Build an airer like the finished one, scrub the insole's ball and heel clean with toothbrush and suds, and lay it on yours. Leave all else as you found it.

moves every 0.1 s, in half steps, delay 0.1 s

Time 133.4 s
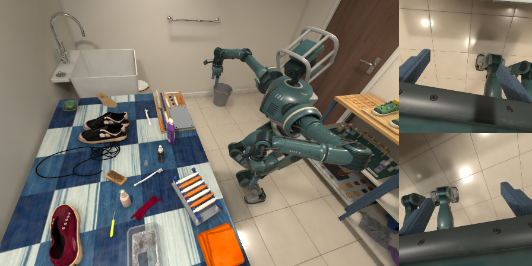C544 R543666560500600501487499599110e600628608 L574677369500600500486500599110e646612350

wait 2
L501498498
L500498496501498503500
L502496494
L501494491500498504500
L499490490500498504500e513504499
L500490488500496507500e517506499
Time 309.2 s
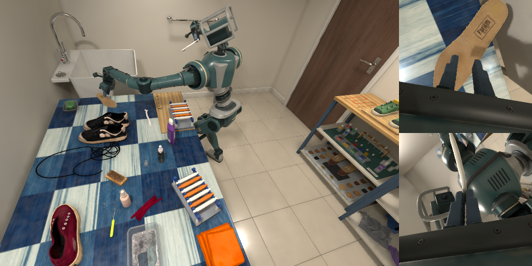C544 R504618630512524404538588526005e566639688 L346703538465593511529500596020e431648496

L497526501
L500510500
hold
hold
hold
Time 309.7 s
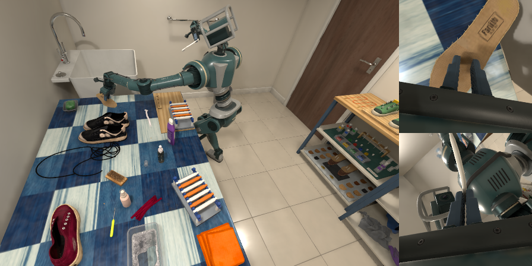C544 R504618630512523404538588526005e566639688 L345710538464593511529500596018e431651498

L500504500
L498508499
L500510500
L500510500
L500510500
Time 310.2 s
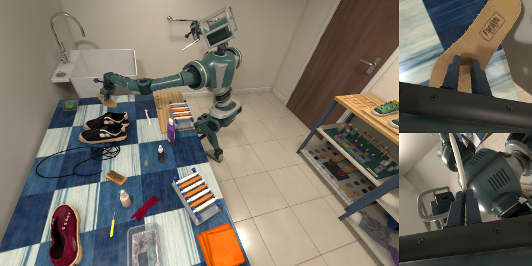C544 R504618630512523404538588526005e566639688 L345711538464593511529500596018e431651498

L500510500
L499510502
L499510502
L500514500
L500502500
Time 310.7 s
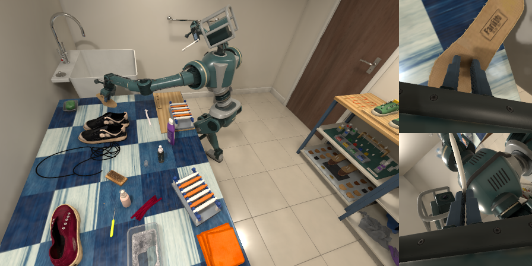C544 R504618630512524404538589526005e566639688 L345713538464593511529500596018e431652499

hold
hold
hold
hold
hold
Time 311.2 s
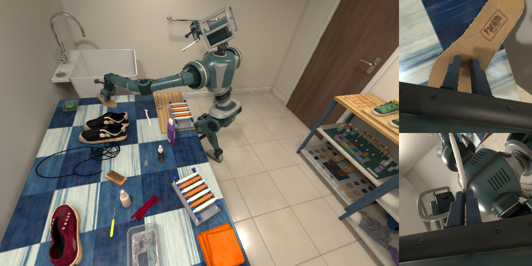C544 R504618630512523404538588526005e566639688 L345713538464593511529500596018e431652499

L500504500
L499510502501498498500
L507512500501496498500
L522510500498492499500
L537512498498488499500
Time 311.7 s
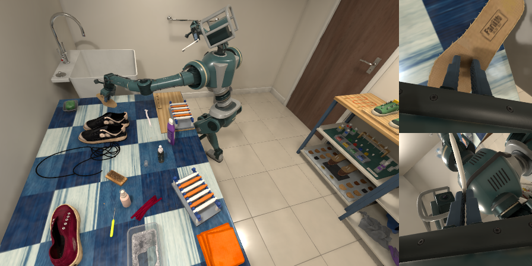C544 R504618630512524404538589526005e566639688 L345713538464593511528500596019e431652499

L543512497499484497500
L543512497499484497500
L543512497499484497500
L545512496500486496500
L545512496500486496500
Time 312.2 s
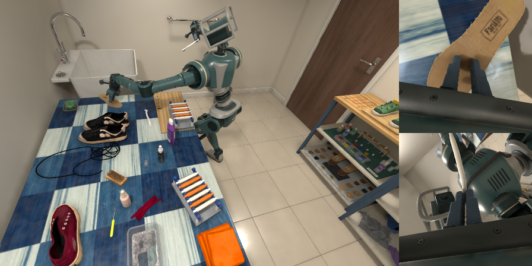C544 R504618630512523404538589526005e566639688 L354713538462592506516500599018e434651490

L543512497499486497500
L543512497499484497500
L535512497500488496500
L523512498500494496500
hold
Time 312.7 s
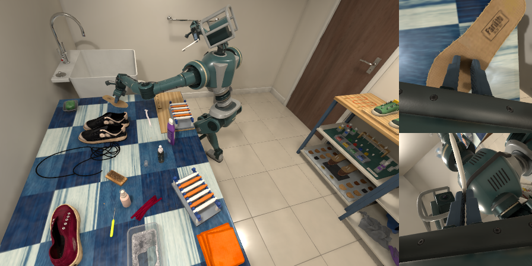C544 R504618630512523404538589526005e566639688 L363713537461592502504500600018e437649484

hold
hold
L504490498
L503472499498502496540
L490466505497512493540
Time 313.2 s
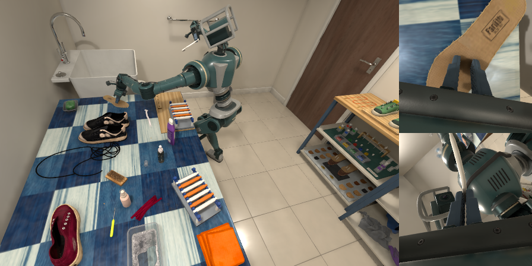C544 R504618630512523404538589526005e566639688 L365713537462593501503500600018e438649484

L478478512493526488540
L470478517494538484540
L470468517495546485540
L471458515499548490500
L473458516501544491500
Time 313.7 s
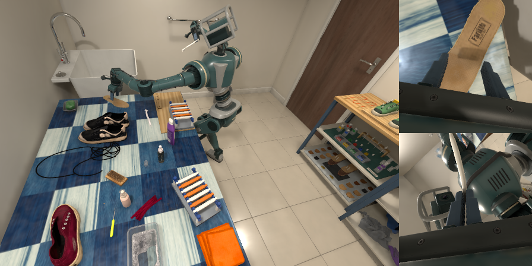C544 R504618630512524404538588526005e566639688 L359705540473596505528503596060e434648491

L484474511500528496500
hold
hold
L498500499500500500500
hold
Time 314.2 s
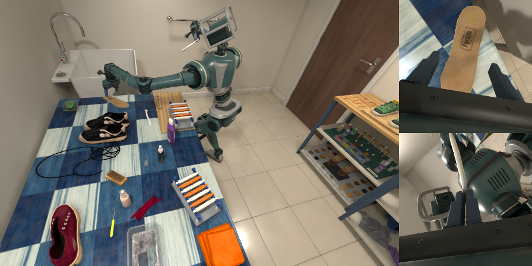C544 R504618630512524404538588526005e566639688 L356699542478597511547501588082e431647496

hold
L487530509502500501500
L476558515503502502500
L479568515
L488554507
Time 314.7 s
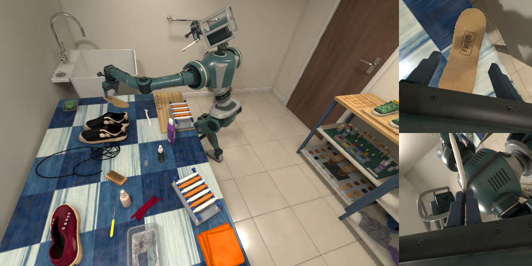C544 R504618630512524404538588526005e566639688 L353705543478597512548500588082e431650500

L496530502
hold
L500500500
hold
hold
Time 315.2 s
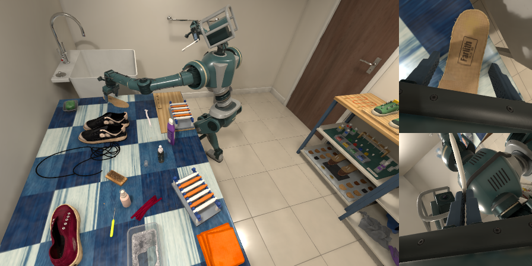C544 R504618630512523404538588526005e566639688 L352712544478597513548500587082e430652503

L500504500
L500510500
L500512500
L500512500
L500512500
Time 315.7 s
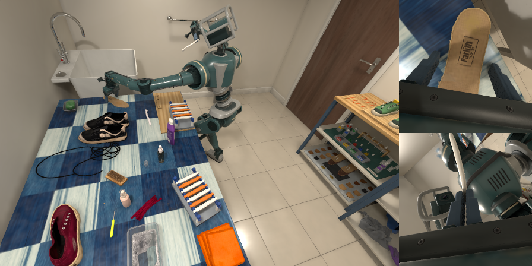C544 R504618630512523404538588526005e566639688 L352714544478597513548500587082e430653503

L500500500
hold
hold
hold
hold
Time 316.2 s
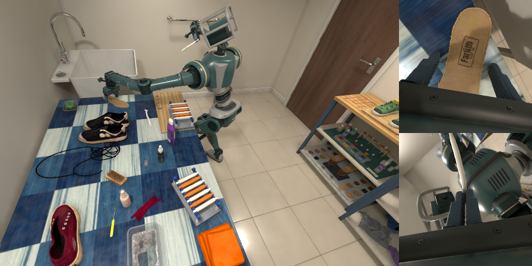C544 R504618630512523404538588526005e566639688 L352714544477597513548500587082e430653503

hold
hold
L500500500500500500494
hold
hold
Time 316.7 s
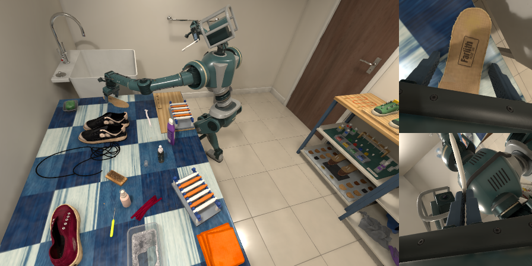C544 R504618630512523404538588526005e566639688 L352714544478597513548500587082e430653503

L500500500500500500494
hold
L500500500500500500494
hold
L500500500500500500494
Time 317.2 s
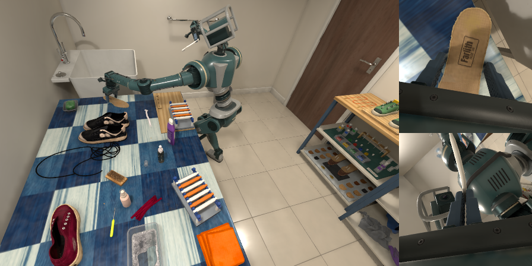C544 R504618630512523404538588526005e566639688 L352714544478597513548500587064e430653503

hold
L500500500500500500494
hold
hold
L500464500
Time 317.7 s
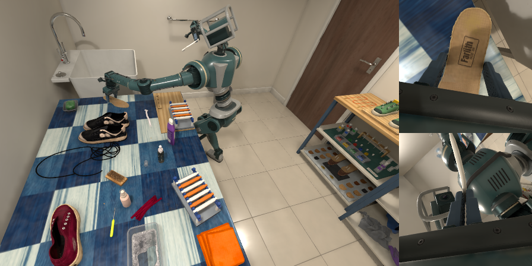C544 R504618630512523404538588526005e566639688 L352714544478597513548500587061e430653503

L503426499
L508406498
L518410498500506500500
L538410496500526500500
L557406496500548500500
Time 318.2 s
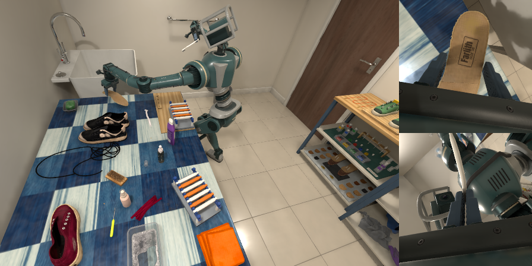C544 R504618630512523404538588526005e566639688 L353698544477597513550500587061e431648499

L572406496500556500500
L575414498498556499500
L573426502498558499500
L566442505500562500500e513482473
L561454508501568498500e509484482
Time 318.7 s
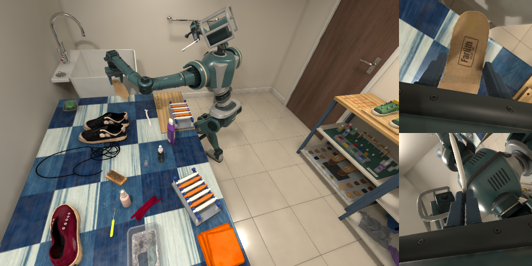C544 R504618630512523404538589526005e566639688 L370675544485597521583501556061e435642487

L558462509501572498500e503488492
L557466511498572499500e501494498
L557468511500570500500e499496502
L559466512500572500500e496492502
L559468512500572500500
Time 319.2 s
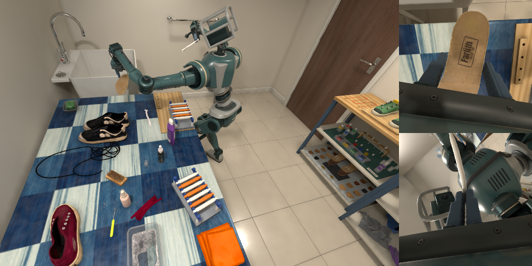C544 R504618630512523404539588526005e566639688 L385664546501597526600500497061e436639484

L559470512500572500500
L556472512500572500500
L556472512498570499500
Re499500502 L556474512498570499500e492486516
L558474514500570500500e496470509
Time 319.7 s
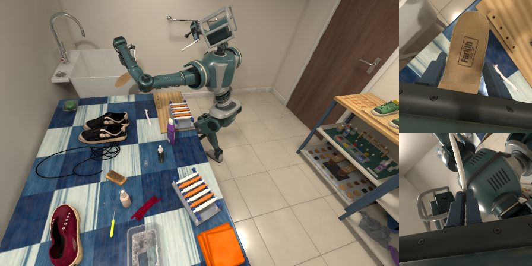C544 R504618630512524404538588526005e566639688 L401656549516597520578500437061e435638487

L557476515500572500500e501454506
L557478515500572500500e502452504
L554478516500570500500e503456507
L554478516500570500500e501452513
L554480516500570500500e502454516
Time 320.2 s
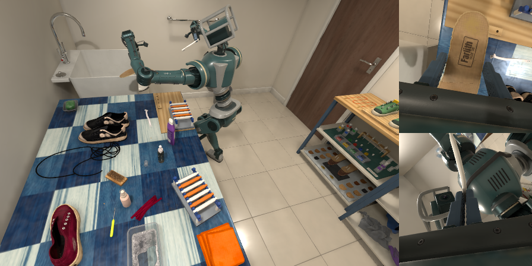C544 R504618630512523404538589526005e566639688 L415650553525597506524500403061e435627489

L553480517500572500500e502454518
L550482515500566500500e502458518
L531488511500542500500e502474511
Le501490506
hold
